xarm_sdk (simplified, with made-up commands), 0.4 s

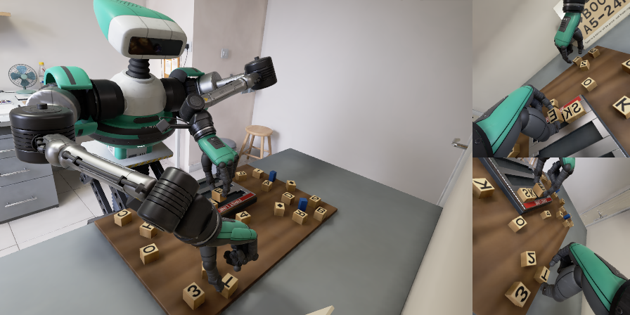R 690 -158 50, 26 5 -97, -18 98 1, 23, tips 15 21 124, 15 73 125, 6 43 74, -10 40 66, -22 39 60. L 502 -14 77, 15 2 -99, -99 -2 -15, 13, tips 15 -29 124, 15 -68 125, 7 -45 63, -10 -42 56, -22 -41 51. Base. Camera 910 -423 429, -60 68 -41, 71 69 10
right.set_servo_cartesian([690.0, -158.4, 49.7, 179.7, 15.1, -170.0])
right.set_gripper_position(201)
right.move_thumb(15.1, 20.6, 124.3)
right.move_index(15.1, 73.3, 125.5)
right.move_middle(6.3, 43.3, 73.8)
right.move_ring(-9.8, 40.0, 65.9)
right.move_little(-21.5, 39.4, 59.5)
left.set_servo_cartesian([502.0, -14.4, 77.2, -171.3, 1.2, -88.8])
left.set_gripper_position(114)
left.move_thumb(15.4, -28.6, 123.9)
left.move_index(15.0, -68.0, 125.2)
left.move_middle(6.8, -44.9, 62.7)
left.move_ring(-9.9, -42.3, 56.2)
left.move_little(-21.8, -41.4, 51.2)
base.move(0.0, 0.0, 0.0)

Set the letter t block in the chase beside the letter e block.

right.set_servo_cartesian([689.3, -159.1, 35.0, 179.7, 15.1, -169.0])
right.set_gripper_position(137)
right.move_thumb(15.1, 25.6, 124.3)
right.move_index(15.1, 68.1, 125.5)
right.move_middle(6.3, 43.6, 73.8)
right.move_ring(-9.8, 40.1, 66.0)
right.move_little(-21.4, 38.7, 58.8)
left.set_servo_cartesian([498.3, -15.9, 60.9, -170.5, 2.6, -88.8])
left.set_gripper_position(0)
left.move_thumb(17.0, -43.7, 119.5)
left.move_index(17.3, -51.2, 120.1)
left.move_middle(6.9, -45.0, 62.7)
left.move_ring(-10.0, -42.6, 56.1)
left.move_little(-21.1, -40.6, 51.7)
base.move(0.2, -0.1, 0.0)
